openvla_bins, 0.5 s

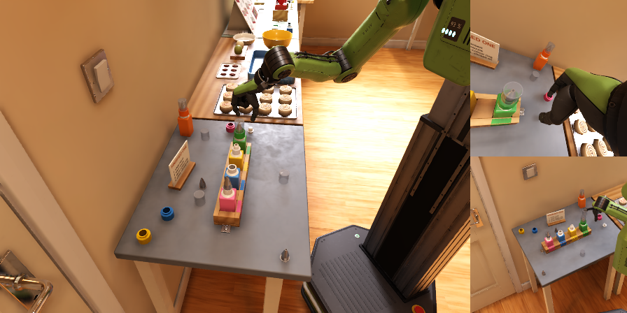R 33 -135 978, 4 76 65, -81 -36 46, 26, tips 15 18 124, 15 75 125, 7 43 74, -10 41 66. Base. Camera 657, -2 -76 -65

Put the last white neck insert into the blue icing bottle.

143 136 194 129 148 148 71 128 128 128 128 128 128 128 128 128 128 128 128 128 128 128
